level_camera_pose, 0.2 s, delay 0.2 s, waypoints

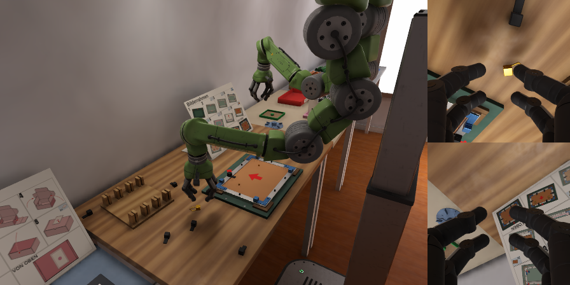R 221 433 1376, -4 99 16, -95 1 -32, 24, tips 18 -20 147, 18 20 147, -18 20 146, -18 -20 146. L -64 586 788, 1 99 12, -100 0 6, 30, tips 18 24 147, 18 -23 147, -18 -23 146, -18 23 146. Base. Camera 668, -2 44 90, 100 3 0
R555608594496599516405501468024t500500500i500500500m500500500r500500500 L484647447501599512400500506030t500500500i500500500m500500500r500500500 B500500500

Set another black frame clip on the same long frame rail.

R555608594496599516406501466024t500499500i500501500 L478651436503599512403500525031 B501500500
